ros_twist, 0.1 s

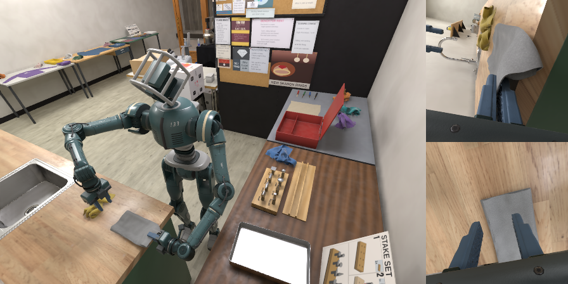R 478 -177 220, 0 0 -100, -99 14 0, 40. L 494 51 91, -14 -98 -15, 2 15 -99, 4. Base. Camera 844 551 1005, -74 -30 -61, -33 94 -7

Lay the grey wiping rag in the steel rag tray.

right_twist: {linear: {x: 0.000, y: 0.000, z: 0.000}, angular: {x: 0.00, y: 0.00, z: 0.00}}
right_gripper: {position: 0.040}
left_twist: {linear: {x: -0.005, y: -0.007, z: 0.098}, angular: {x: 0.55, y: -0.06, z: 0.00}}
left_gripper: {position: 0.000}
cmd_vel: {linear: {x: 0.000, y: 0.000}, angular: {z: 0.00}}
